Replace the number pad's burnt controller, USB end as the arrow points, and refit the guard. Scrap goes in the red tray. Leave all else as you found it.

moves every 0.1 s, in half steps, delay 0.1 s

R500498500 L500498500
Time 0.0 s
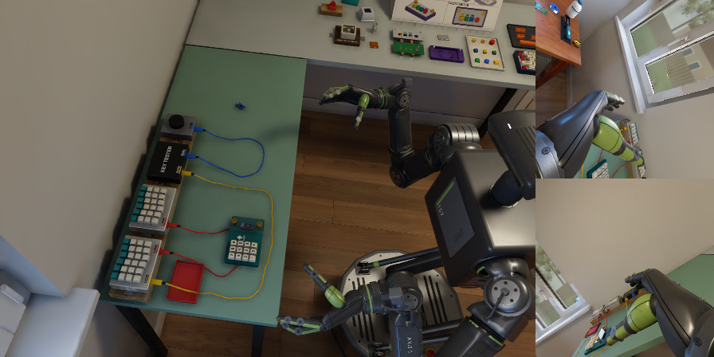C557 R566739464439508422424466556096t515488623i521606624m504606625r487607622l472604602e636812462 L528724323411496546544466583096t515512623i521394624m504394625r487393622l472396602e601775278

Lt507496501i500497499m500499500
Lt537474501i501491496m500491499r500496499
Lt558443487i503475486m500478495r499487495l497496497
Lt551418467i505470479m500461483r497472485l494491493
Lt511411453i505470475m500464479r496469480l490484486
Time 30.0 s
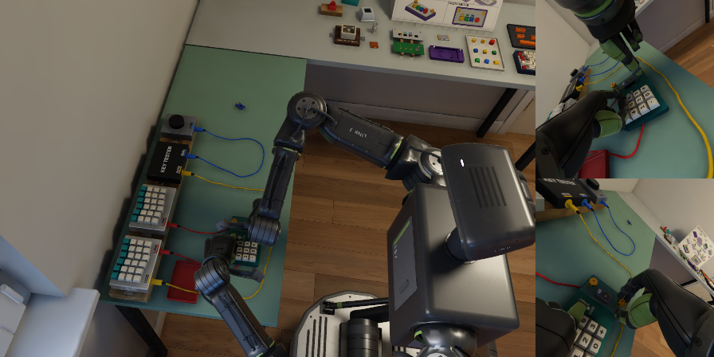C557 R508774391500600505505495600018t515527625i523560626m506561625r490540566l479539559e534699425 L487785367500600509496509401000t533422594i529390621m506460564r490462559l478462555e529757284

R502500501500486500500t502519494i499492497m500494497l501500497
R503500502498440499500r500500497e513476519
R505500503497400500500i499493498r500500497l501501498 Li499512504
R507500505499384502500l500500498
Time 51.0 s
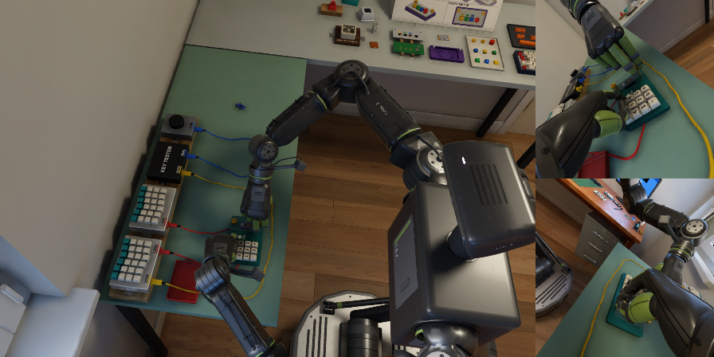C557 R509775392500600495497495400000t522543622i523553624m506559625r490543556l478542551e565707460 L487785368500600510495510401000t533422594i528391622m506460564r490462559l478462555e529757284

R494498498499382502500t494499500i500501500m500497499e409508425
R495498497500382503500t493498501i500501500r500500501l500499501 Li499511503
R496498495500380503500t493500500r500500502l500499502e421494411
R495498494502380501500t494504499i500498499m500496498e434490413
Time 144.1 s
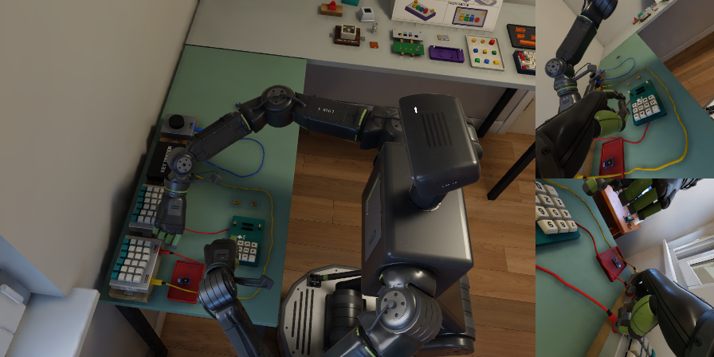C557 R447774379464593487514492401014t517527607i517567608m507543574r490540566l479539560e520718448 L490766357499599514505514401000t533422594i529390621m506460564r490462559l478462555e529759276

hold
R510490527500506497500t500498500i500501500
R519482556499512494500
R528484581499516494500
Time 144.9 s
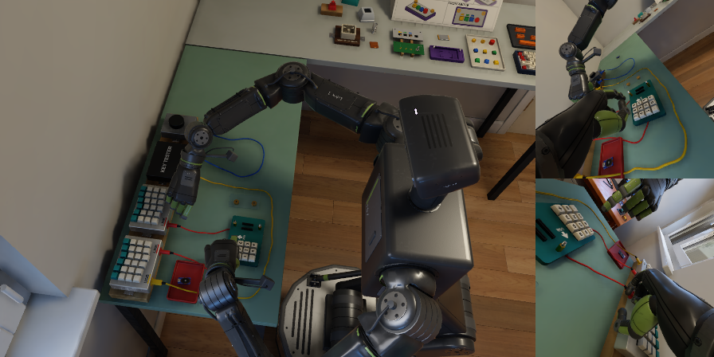C557 R455772403469595491496489401015t517526607i517568608m507544574r490540566l479539560e530714467 L490766357499599515505515401000t533422594i529390621m506460564r490462559l478462555e528760276

R533502598500520490500
R532496599500520490500
R532496599499520492500e552492547
R533498598499520492500
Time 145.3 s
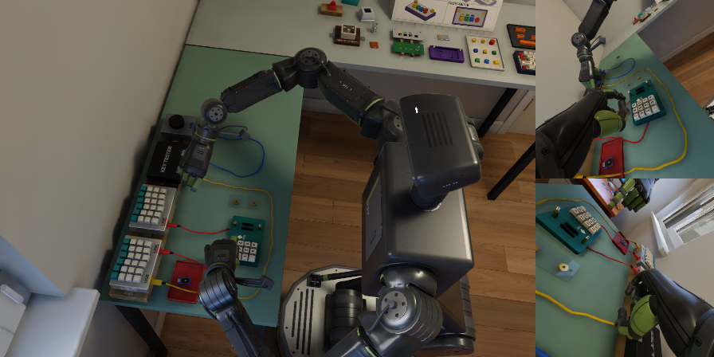C557 R462772425474596494480489403016t517526607i517568608m507544574r490540566l479539560e542713480 L490766357499599514505514401000t533422594i529390621m506460564r490462559l478462555e529759276

R533496598499522492500
R531496598499522492500
R532498597500520490500e549494528
R532498597498520489500e541494522
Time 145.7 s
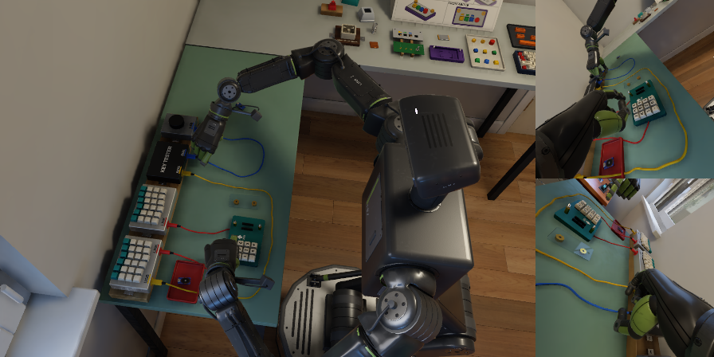C557 R470772450480598497462490408016t517526607i517568608m507544574r490540566l479539560e558712490 L490766357499599514505514401000t533422594i529390621m506460564r490462559l478462555e529759276

R531496598499520492500e542496520
R533498598499520492500
R533496598499520492500
R532498597500520490500
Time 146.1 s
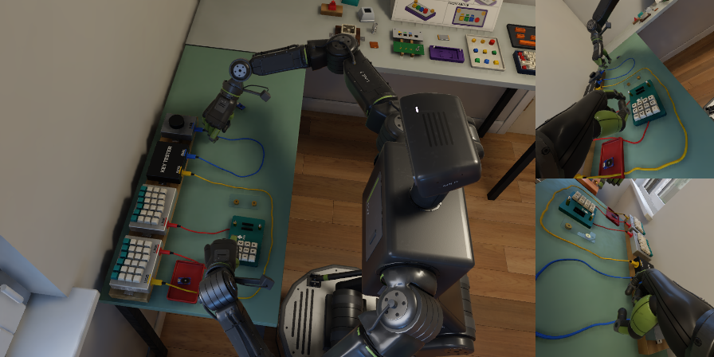C557 R477772471486599497448491415016t517526607i517568608m507544574r490540566l479539560e567712494 L490766357499599514505514401000t533422594i529390621m506460564r490462559l478462555e529759276

R532498597500520490500
R531496598499520492500
R531496598499520492500e514496505
R532498597500520490500e504494501
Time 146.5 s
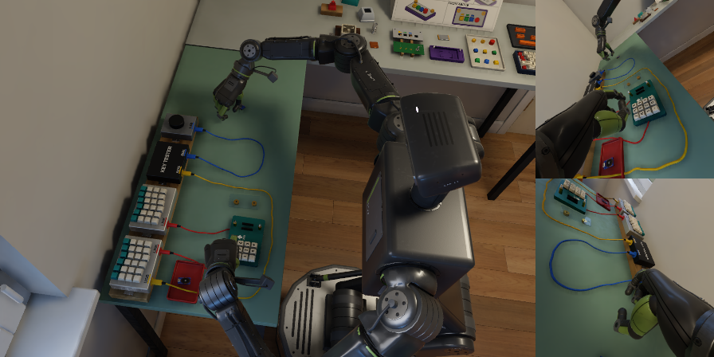C557 R483772491492600497437493423016t517526607i517568608m507544574r490540566l479539560e571713496 L490766357499599514505514401000t533422594i529390621m506460564r490462559l478462555e529759276

R531500591501520491500
R523514568502514494500
R514530542501508496500
R507538517501504498500
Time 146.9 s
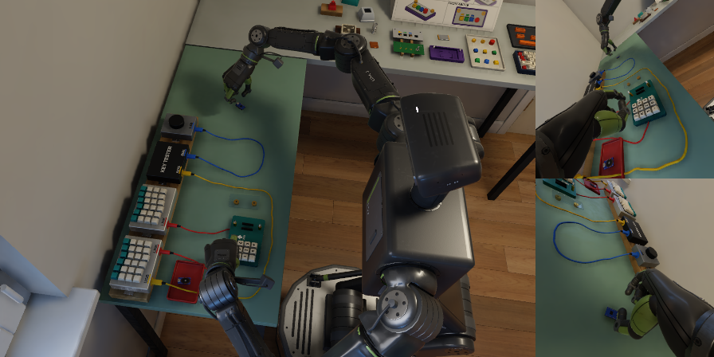C557 R489775508497600498427496431016t517526607i517568608m507544574r490540566l479539560e572713496 L490766357499599514505514401000t533422594i529390621m506460564r490462559l478462555e529759276

R505538503
R504524498
hold
hold
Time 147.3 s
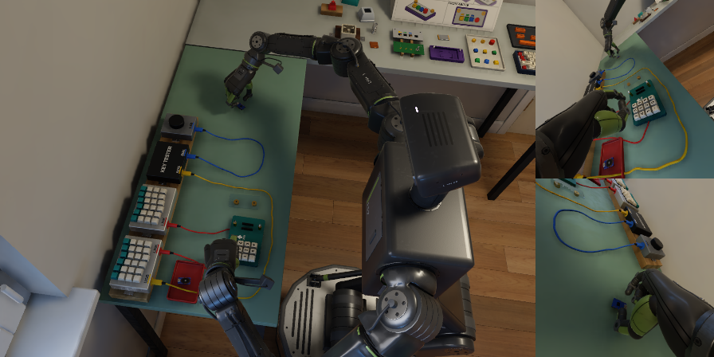C557 R490782510498600498426497432016t517526607i517568608m507544574r490540566l479539560e570716495 L490766357499599514505514401000t533422594i529390621m506460564r490462559l478462555e529759276

hold
R501496498
hold
R501500498500496500500
R503508500500486500500
R504512501499480502500
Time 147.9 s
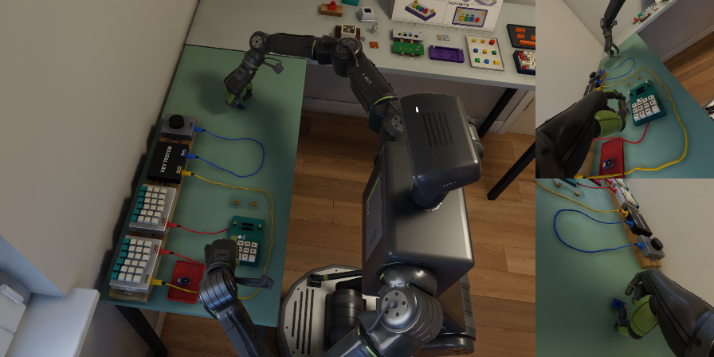C557 R490782510498600498427497431016t517526607i517568608m507544574r490540566l479539560e569716495 L490766357499599514505514401000t533422594i529390621m506460564r490462559l478462555e529759276

R504514501499482502500
R503516500500490500500
R503518500
R503516500
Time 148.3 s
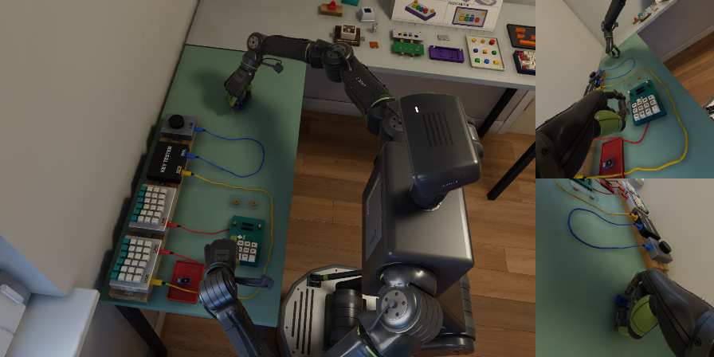C557 R490786510497600497436496423016t517526607i517568608m507544574r490540566l479539560e564719493 L490766357499599514505514401000t533422594i529390621m506460564r490462559l478462555e529759276

hold
hold
Rt500505500i500495500
hold
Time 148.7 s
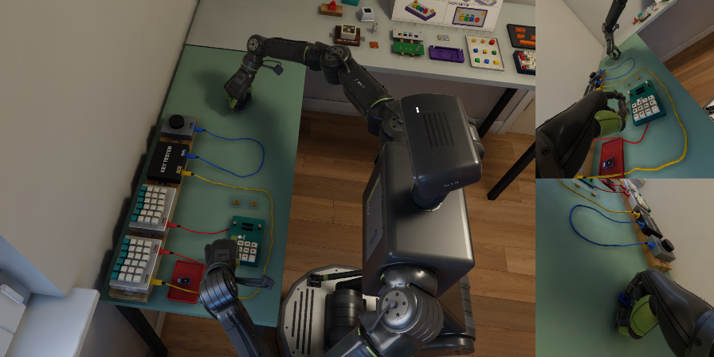C557 R490787510497600497436496423015t517526606i517568608m507544574r490540566l479539560e563721492 L490766357499599514505514401000t533422594i529390621m506460564r490462559l478462555e529759276

Ri500495500
Ri500496500
R502500497
Rt500502500i500498500
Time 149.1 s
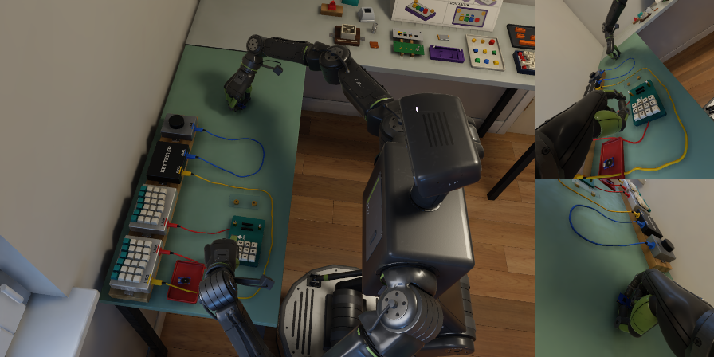C557 R490788510497600497436496423008t517530606i518562608m507543574r490540566l479539560e563721492 L490766357499599514505514401000t533422594i529390621m506460564r490462559l478462555e529759276

Rt500499500
Rt500501499i500497498m500500497r500501498l500501498
Rr500500497l501500497
R502494497t501502500i501497499m500500497l501500497
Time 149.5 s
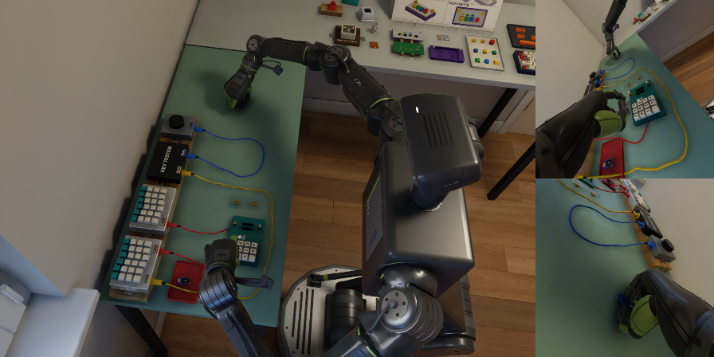C557 R490788510497600497436496423007t517530606i518561608m507543574r490540566l479539560e563721492 L490766357499599514505514401000t533422594i529390621m506460564r490462559l478462555e529759276

R502486497m500500497r500500497l501500497
R501480498m500500497r500500497
R501478498t500502499i500496499m500500497l500501498
R502474497m500500497r500501498
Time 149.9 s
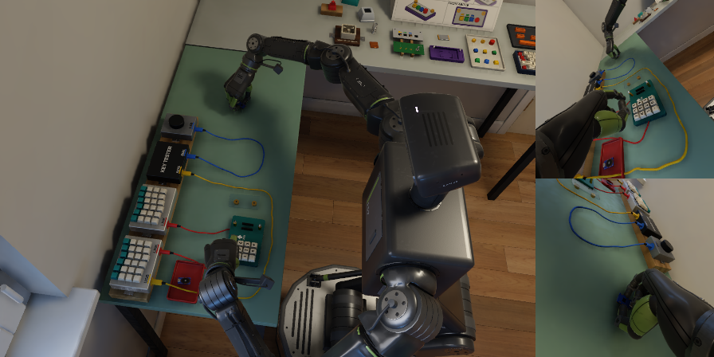C557 R490786510498600497436496423006t518531606i519561608m507544569r490540562l479539556e564720493 L490766357499599514505514401000t533422594i529390621m506460564r490462559l478462555e529759276

R502468497
R501464498l500501499
R501462498
R502460497
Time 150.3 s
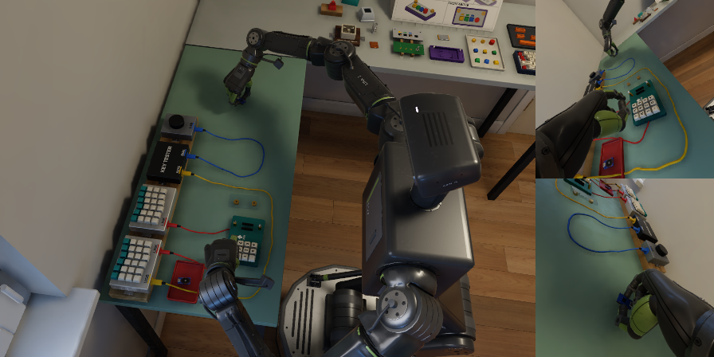C557 R490780510497600497436496423006t518532606i518561608m507544566r491541560l479540554e565717493 L490766357499599514505514401000t533422594i529390621m506460564r490462559l478462555e529759276

R502464497
R501476498
hold
hold
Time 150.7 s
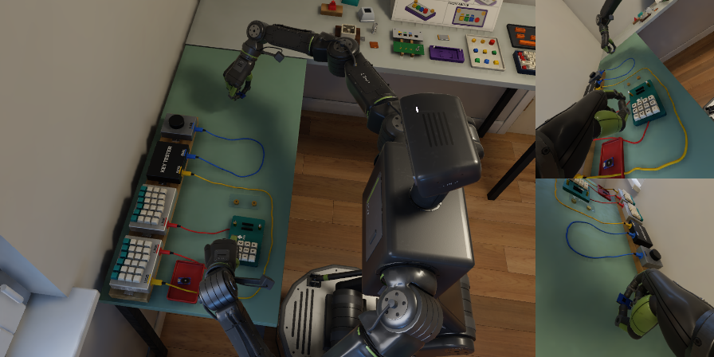C557 R490774510498600497436496423006t518532606i518561608m507544566r491541560l479541554e567715494 L490766357499599514505514401000t533422594i529390621m506460564r490462559l478462555e529759276

R501498496
hold
B500501500
B495508500
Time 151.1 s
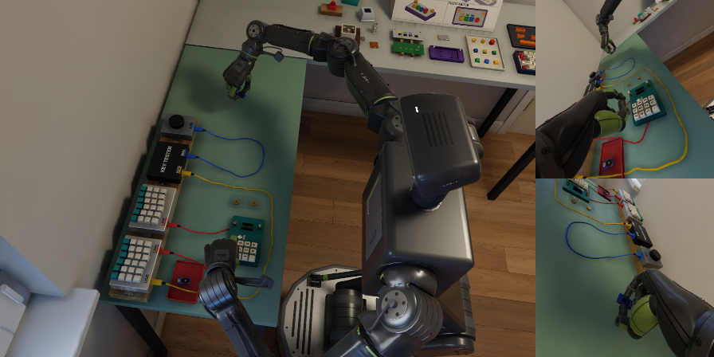C557 R490774510498600497436496423006t518532606i518561608m507544566r491541560l479541554e567715494 L490766357499599514505514401000t533422594i529390621m506460564r490462559l478462555e529759275

B488521500
B481535500
B476543500
B475545501
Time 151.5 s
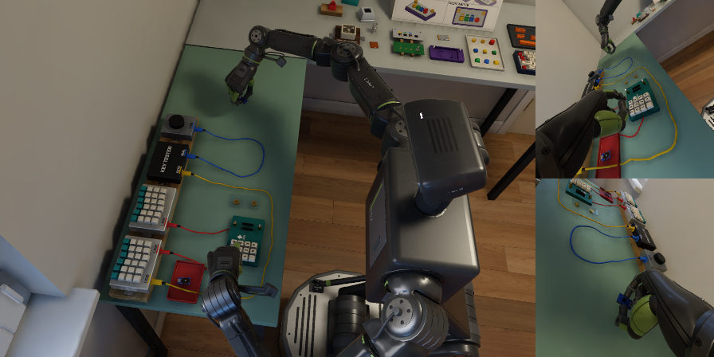C557 R493775503498600497436496423006t518532606i518561608m507544566r491541560l479541554e571714486 L493766350500599514505514401000t533422594i529390621m506460564r490462559l478462555e533759266

B477540501
B484529500
R497508510 B492514500
hold
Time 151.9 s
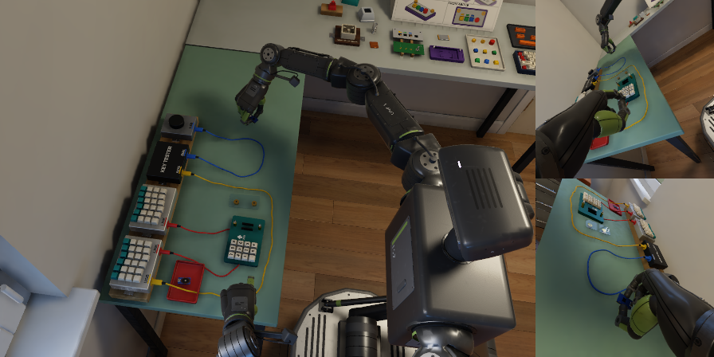C557 R502772482497600498436497423006t518532606i518561608m507544566r491541560l479541554e577715467 L501766328499599515505515401000t533422594i529390621m506460564r490462559l478462555e540759249

hold
hold
hold
hold
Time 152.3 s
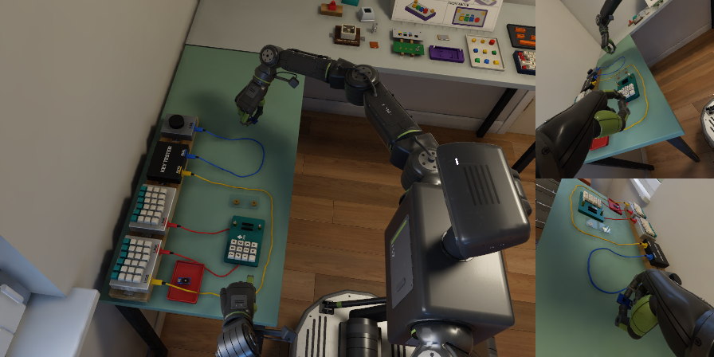C557 R501774484498600497436496423006t518532606i518561608m507544566r491541560l479541554e577715467 L501766330500599514505514401000t533422594i529390621m506460564r490462559l478462555e540759248

hold
hold
hold
hold
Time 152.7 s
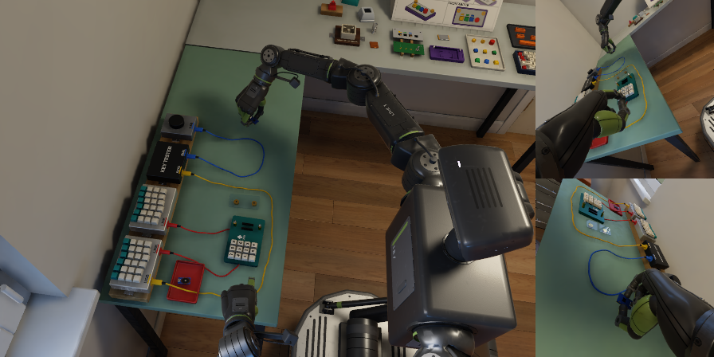C557 R501773482498600497436496423006t518532606i518561608m507544566r491541560l479541554e578715466 L501766329499599514505514401000t533422594i529390621m506460564r490462559l478462555e540759248

R502494467500494500500
R500490434500488500500
R501492412500486500500
R501496402500484500500
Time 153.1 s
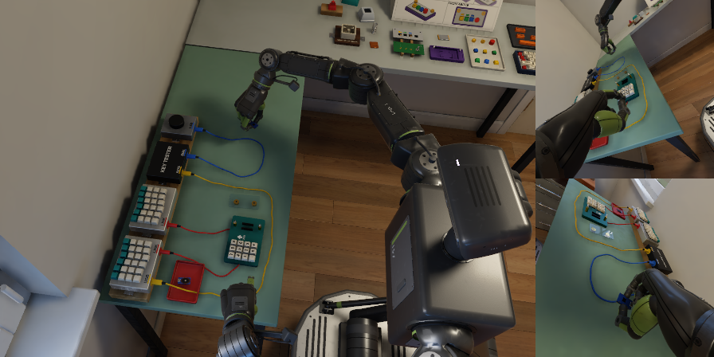C557 R501773474498600497441497420006t518532606i518561608m507544566r491541560l479541554e582714468 L501766329499599514505514401000t533422594i529390621m506460564r490462559l478462555e540759248

R499498398500482500500
R499498398497480500500e500494500
R499496398497482500500e494492498
R499496398500482500500t499501499r499501499e483496496
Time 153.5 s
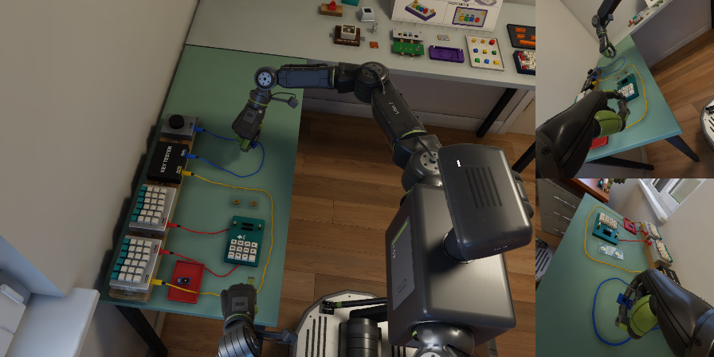C557 R500773455498600497451497413006t518532606i518561608m507544566r491541560l479541554e583713468 L501766329499599514505514401000t533422594i529390621m506460564r490462559l478462555e540759248

R499496398500482500500e480500493
R499496398499482502500e476498493
R501498400497482500500
R501498400498482499500
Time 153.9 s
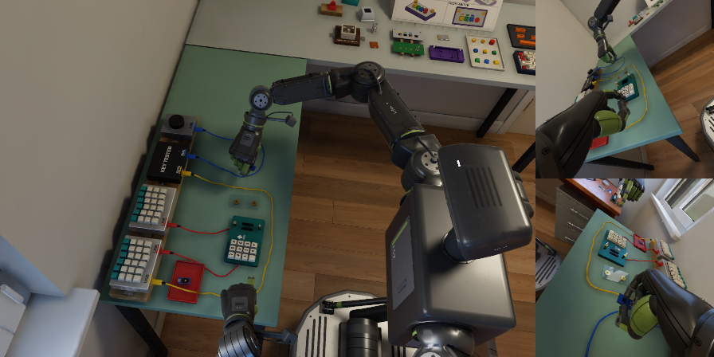C557 R500773433498600497463497407006t518532606i518561608m507544566r490542559l479541554e579712467 L501766329499599514505514401000t533422594i529390621m506460564r490462559l478462555e540759248

R499496398500482500500
R499496398500482500500e455496480
R498498400500482500500e447494474
R498498403500482500500
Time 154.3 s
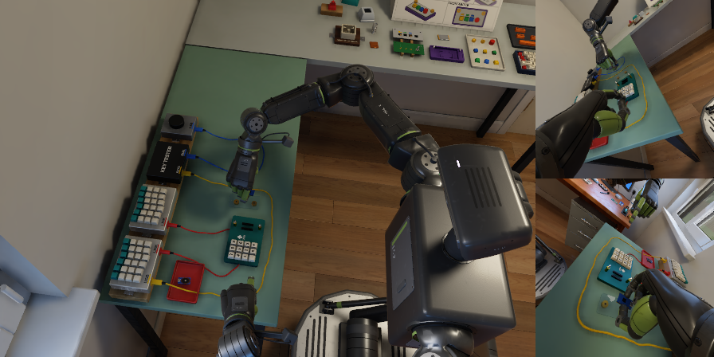C557 R499773409499600497478497403006t517532606i518561608m507544566r490542559l479541554e568712462 L501766329499599514505514401000t533422594i529390621m506460564r490462559l478462555e540759248

R502508418499484502500
R501518440499488502500
R502530467
R501532488
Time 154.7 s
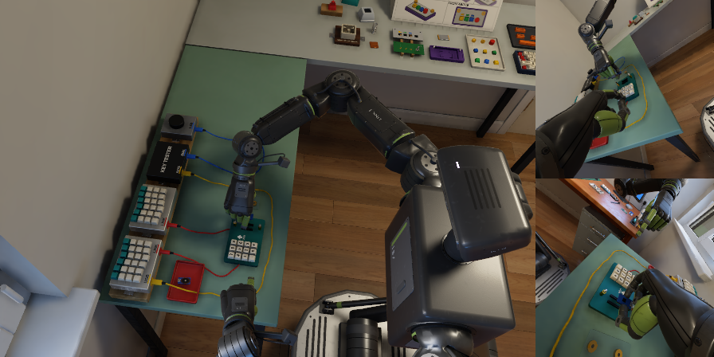C557 R499775394499600497488497401006t517532606i518561608m507544566r490542559l479541554e561713458 L501766329499599514505514401000t533422594i529390621m506460564r490462559l478462555e540760248

R503522500
hold
hold
hold
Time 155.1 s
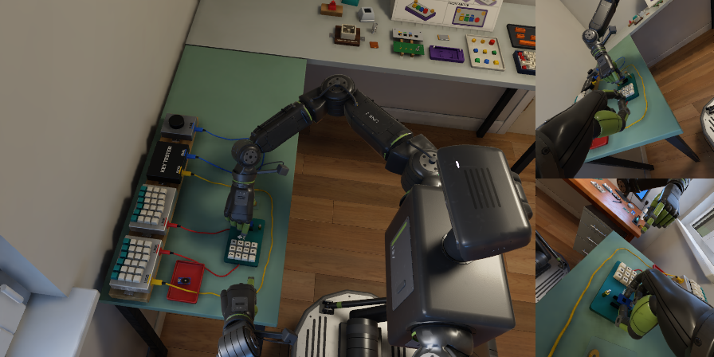C557 R498780393499600497488497401006t517532606i518561608m507544566r490542559l479541554e560716457 L501766329499599514505514401000t533422594i529390621m506460564r490462559l478462555e540760248

hold
hold
R501498498
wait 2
R503504500500504500500
R504508501500508500500
R504510501
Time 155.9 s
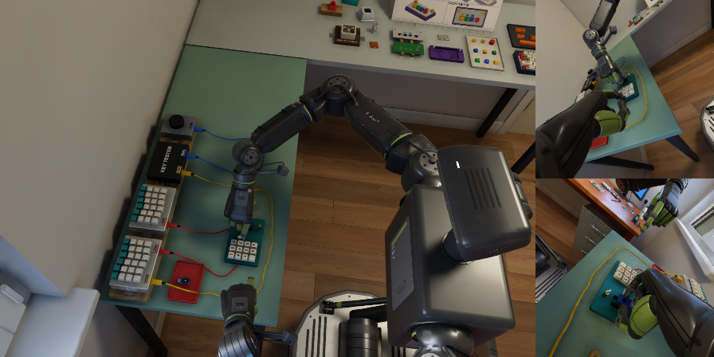C557 R499781393499600497485497401006t517532606i518561608m507544566r490542559l479541554e561716458 L501766329499599514505514401000t533422594i529390621m506460564r490462559l478462555e540760248

R503508500500502500500
R501506498
R501504498
hold
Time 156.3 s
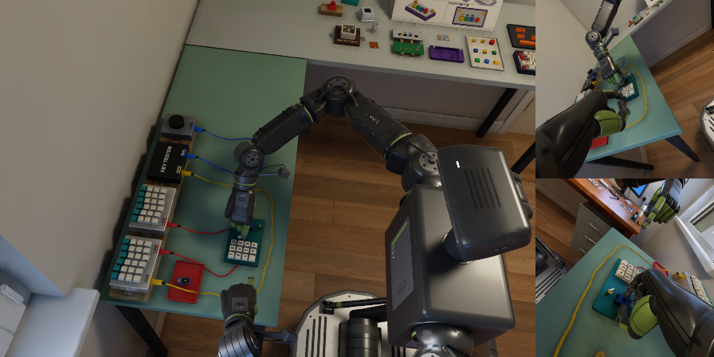C557 R499783393499600497484497401006t517532606i518560608m507544566r490542559l479541554e561717458 L501766329499599514505514401000t533422594i529390621m506460564r490462559l478462555e540760248

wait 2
R502498501500502500500
Re500496500
hold
Ri500499500
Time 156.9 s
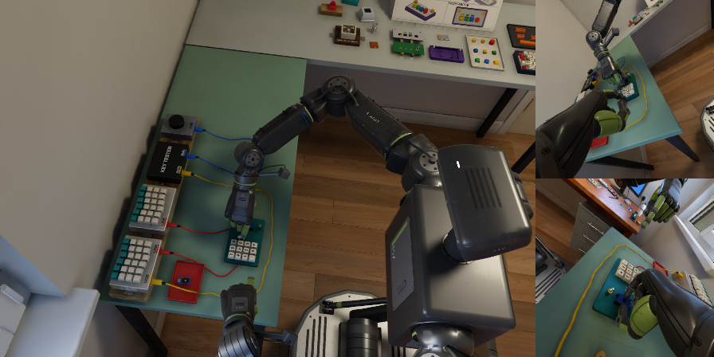C557 R499783393499600497483496401006t517532606i518560608m507544566r490542559l479541554e561716458 L501766329499599514505514401000t533422594i529390621m506460564r490462559l478462555e540759248

Rt500499500i500501500
Rt500497501i500503500
hold
Rt500498500
